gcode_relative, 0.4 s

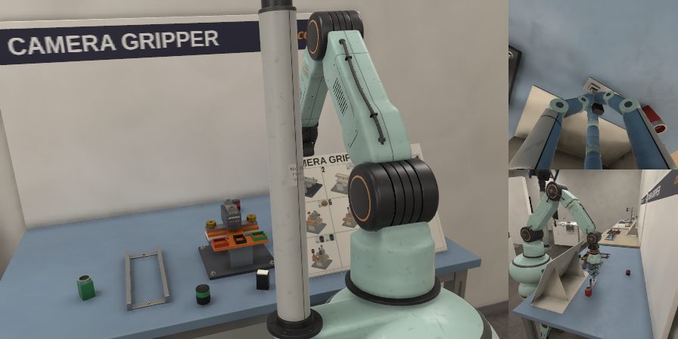R 481 -39 60, -1 0 -100, 4 -100 0, 4, tips 0 -7 146, 9 5 146, -12 6 146. Base. Camera -625 420 574, 92 -26 -30, -29 -96 -4

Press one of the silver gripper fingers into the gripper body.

G91 G1 X-0.1 Y0.0 Z17.9 A0.0 B0.0 C0.0 S0.0
